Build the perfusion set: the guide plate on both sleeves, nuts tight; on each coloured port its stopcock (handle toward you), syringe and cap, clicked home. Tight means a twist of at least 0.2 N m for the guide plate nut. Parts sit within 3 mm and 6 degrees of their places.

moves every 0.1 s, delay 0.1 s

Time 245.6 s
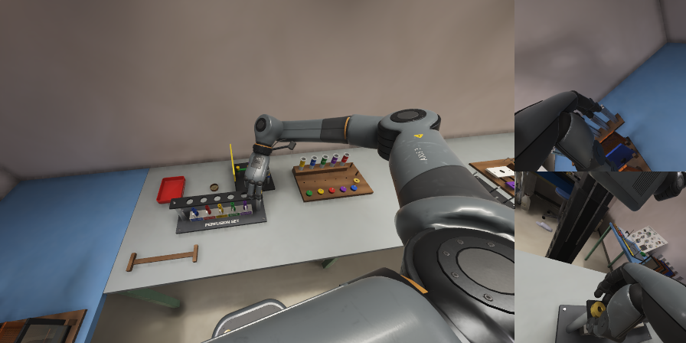C548 R501625343498600496461496408033t517522624i526572625m506572624r487540566e576553323 L334591257500600500600500506096t517513622i529394623m506393625r482393621e400503189 E483548

Rt500506500i499494500m500492500
Ri499494500m500490500
Rt500502500i499494500m500495500
R500500500500501500500i500499500m500501500
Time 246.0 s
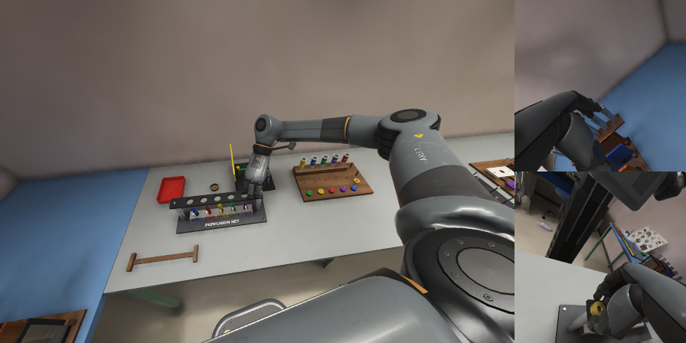C548 R501625343498600496461496408022t517525624i525565625m506564625r487540567e576553323 L334591257500600500600500506096t517513622i529394623m506393625r482393621e401503189 E483548

R500500500500503499500t501513497i500495498m500496498r500500499
R500500500500506499500t503528490i499488495m500488494r500500497
R500501499500517500500t505542479i498480491m500481490
R500501499500528500500t507545476i498479491m500479489r500500497
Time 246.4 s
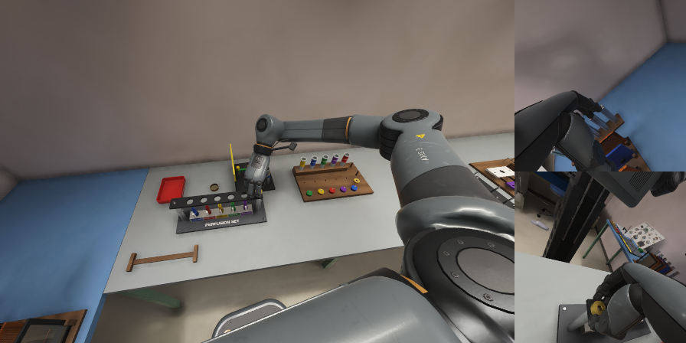C548 R501625343498600497450497414019t514527623i525562624m506564624r487540564e579553322 L334591257500600500600500506096t517513622i529394623m506393625r482393621e401503189 E483548

R500501499500531500500t509546475i498478491m500478489r500500497
R499501500500527500500t513545477i498480493r500500497
R499500501499516501500t516541481i499484494m500480491r500500497
R499500502499506501500t517534486i499488496m500484493r500500497
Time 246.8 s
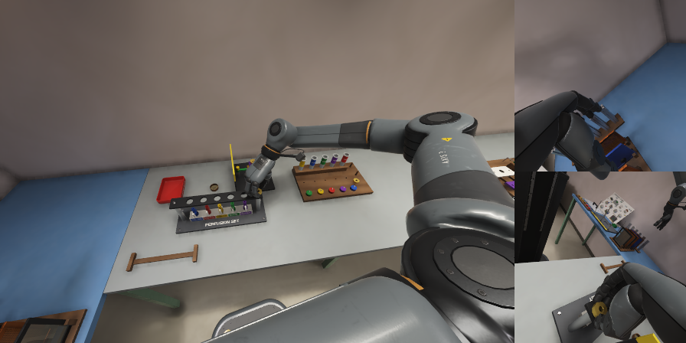C548 R501625343497600498423496437014t507530622i525559623m506564624r487540561e588552318 L334591257500600500600500506096t517513622i529394623m506393625r482393621e400503190 E483548

Rt517527491i499491497m500487495
Rt513522493i499494498m500489496r500501498
R498501502500502500500t507518495i500496499m500490497r500501498
R498501503501509500500t498512496
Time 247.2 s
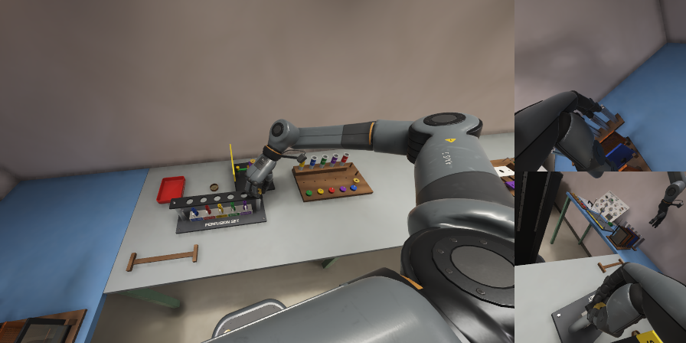C548 R501625342497600497421496438012t523533623i525558623m506564624r487541558e588552317 L334590257500600501600500506096t517513622i529394623m506393625r482393621e400503190 E483548

R498500503501516500500t497515495i500496498m500487495r500501499e511493493
R499501503500520500500t497518494i500495498m500486495r500502499
R498501503500519500500t498520493i500494498m500485494
R498501504501512500500t500523491m500484493
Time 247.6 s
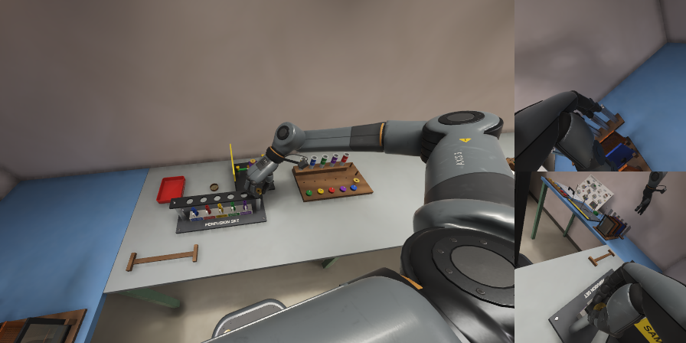C548 R501625342496600498408495460012t520532623i524556623m506564625r486543556e593549314 L334590257500600501600500506096t517513622i529394623m506393625r482393621e400503190 E483548

R498501505501505500500t500523491m500483492
Rt498521492i500496499m500482493
R499500506
Rt497515495i500497499m500487495
Rt499505498i500499499m500495498
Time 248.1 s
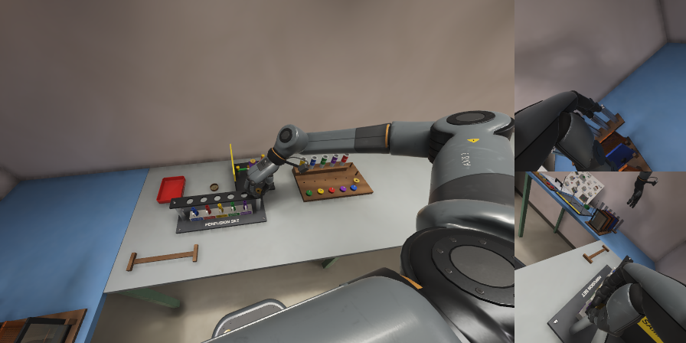C548 R501625342496600498407495464008t521534623i524555623m506564625r486543556e594549313 L334590257500600501600500506096t517513622i529394623m506393625r482393621e400503190 E483548

R499500506501497500500t500500499i500501500m500500499
R499499507501489500500t500499500i500502500m500501500
R499497506500479500500t500499500i500502500m500502500
R499497506500469500500t499498500i500502500m500502500
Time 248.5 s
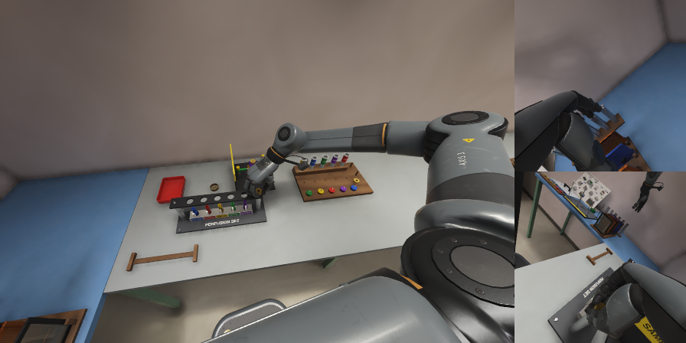C548 R501624342496600498414496450014t523531623i525559623m506566625r486543556e591550315 L334590257500600500600500506096t517513622i529394623m506393625r482393621e400503190 E483548

R498498505500462501500t498495500i501506500m500505500r500499502
R498499503500459501500t495491500i501510500m500506499r500499505
R499500502500462501500t494491501i501511501m500504500r500499505
R500501501500476500500t496495500m500501500r500499505
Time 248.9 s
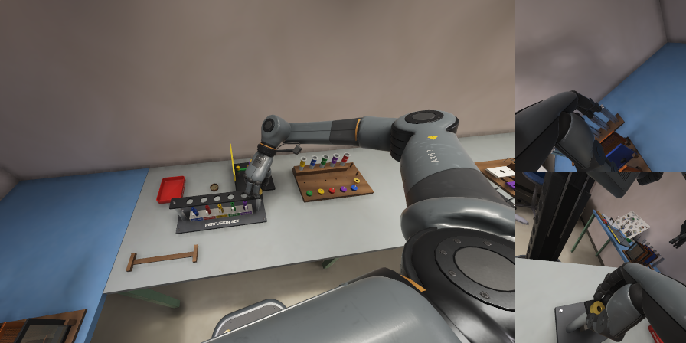C548 R501624343497600496453496412031t518523623i526570624m506572624r487542561e578553322 L334590257500600500600500506096t517513622i529394623m506393625r482393621e401503189 E483548

R500500500i500502501r500499505
R501499499500498499500t500501500r500499504
R501500500r500499503
hold
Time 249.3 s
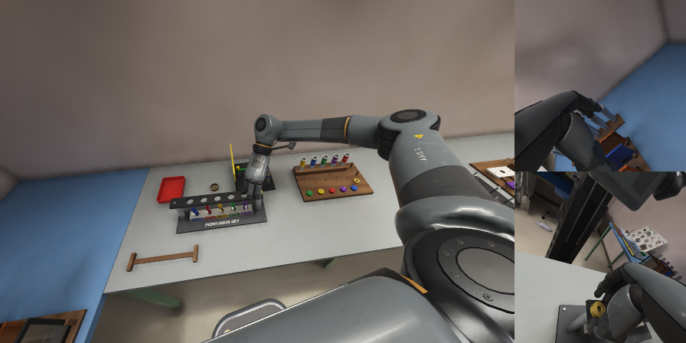C548 R501624343499600496461496408033t517522623i526572625m506572624r487540566e576554323 L334590257500600500600500506096t517513622i529394623m506393625r482393621e400503189 E483548

R499499500t500497500i500503500m500503500
R500492500
R500485500
R500482500e501489501
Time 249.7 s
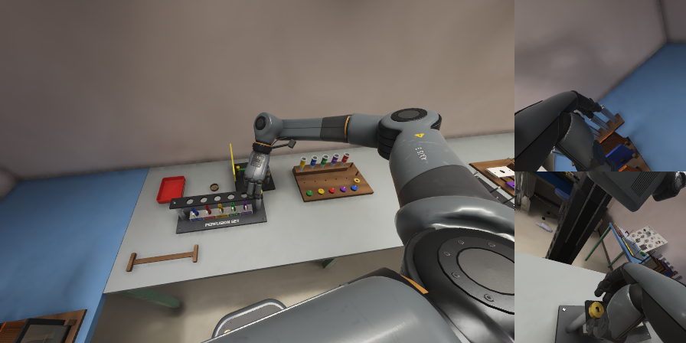C548 R501621343499600496461496408038t517519623i526574625m506574624r487540566e576552323 L334591257500600500600500506096t517513622i529394623m506393625r482393621e401503189 E483548

R500484500
R500491500
R500497500
hold
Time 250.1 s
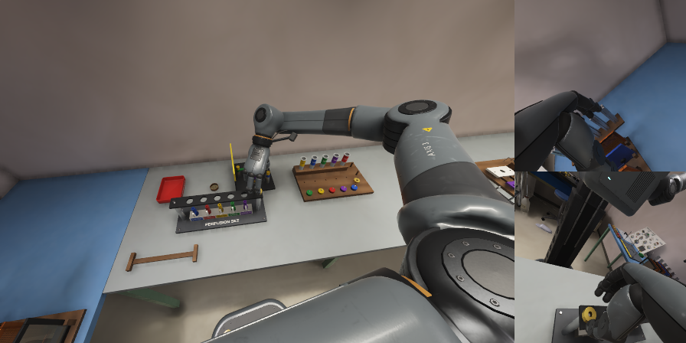C548 R501616343499600496461496408039t517519623i526575625m506575624r487540566e577549323 L334590257500600500600500506096t517513622i529394623m506393625r482393621e401503189 E483548

hold
R501498500e500497500 L500498500e499497500
R500492500e500491500 L500492500e499491500
R500483500e501484500 L500483500e500484499
R500477499e501480500 L500476499e501480499
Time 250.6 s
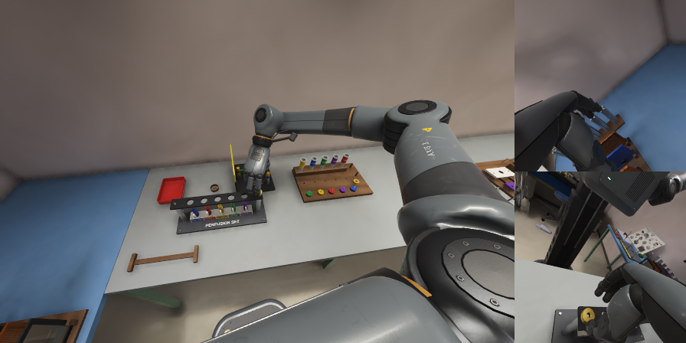C548 R501616343499600496461496408039t517519623i526575625m506575624r487540566e577549323 L334590257500600500600500506096t517513622i529394623m506393625r482393621e401503189 E483548

R501475499e501478499 L500474499e502478499
R501477500e501479500 L501477500e501479500
R500480500e500480500 L500480500e500480500
R499482500e500481500 L500483500e499481500
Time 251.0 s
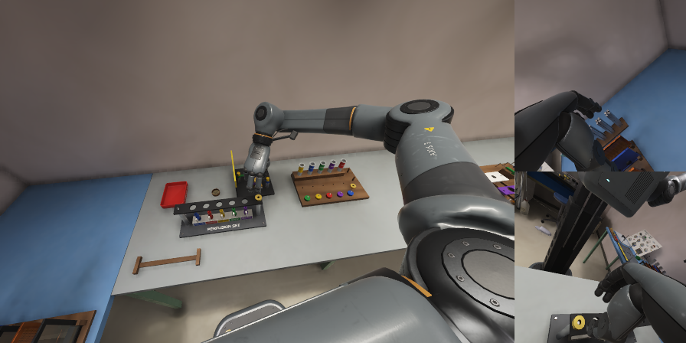C548 R501615343499600496461496408039t517519623i526575625m506575624r487540566e577549323 L334589257500600500600500507096t517513622i529394623m506393625r482393621e401503189 E483548

R499487500e499483500 L500487500e497482501
R500494500e499490500 Le497489502
L500499500
hold
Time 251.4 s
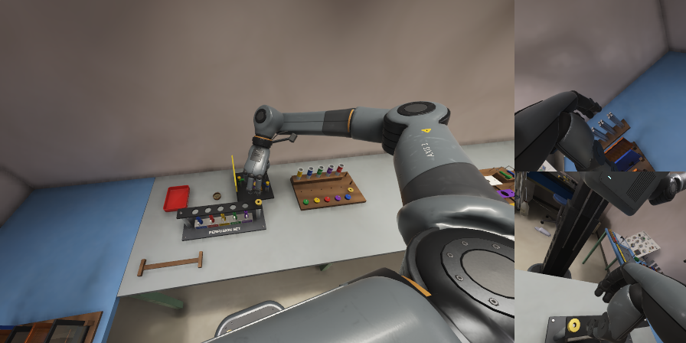C548 R501618343499600496461496408039t517519623i526575625m506575624r487540566e577550323 L334591257500600500600500506096t517513622i529394623m506393625r482393621e400503189 E483548

hold
hold
R500499500 B500500501
B500500508
B500500521
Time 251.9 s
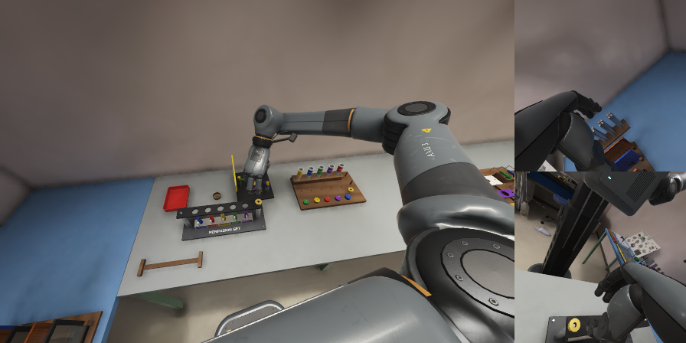C548 R501617343499600496461496408039t517519623i526575625m506575624r487540566e577549323 L334591257500600500600500506096t517513622i529394623m506393625r482393621e400503189 E483548

B500500536
L499500498 B500500549
R498499499 B500500559
R498499499 L499500498 B500500566
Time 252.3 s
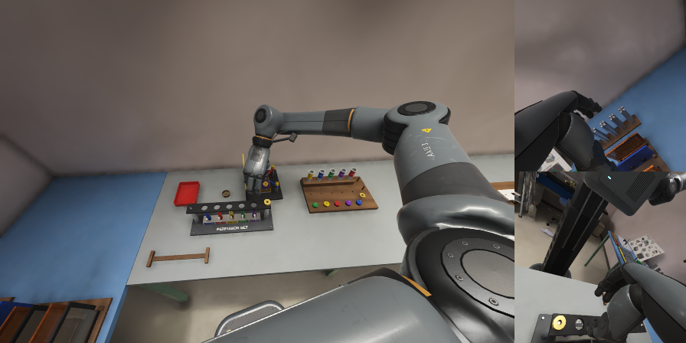C548 R501617343499600496461496408039t517519623i526575625m506575624r487540566e574549324 L334590256500600500600500506096t517513622i529394623m506393625r482393621e401503186 E483548

B500500572
L500500499 B500500575
R500500500 B500500576
B500500574
